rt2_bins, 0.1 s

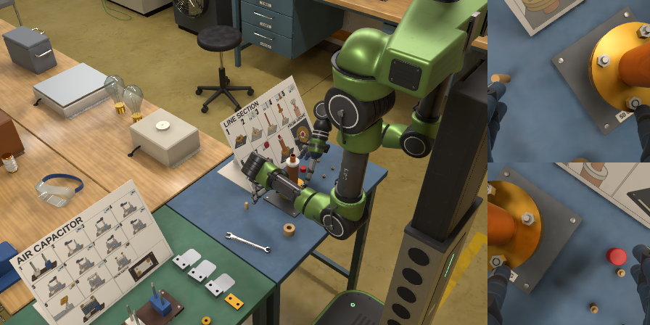R 422 -90 952, 23 20 -95, 65 -76 -1, 126, tips 0 -73 147, 12 74 146, -12 74 147. L 422 95 952, 23 -21 -95, -65 -76 1, 126, tips 0 80 143, 12 -74 147, -12 -74 146. Base. Camera -354 1052 2200, 52 -54 -66, -74 -67 -4

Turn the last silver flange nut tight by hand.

0 129 130 128 128 128 128 1 128 127 127 128 128 128 128 128 128 129 130 128 128 128 128 11 128 127 128 128 128 128 128 128 128 128 128 128
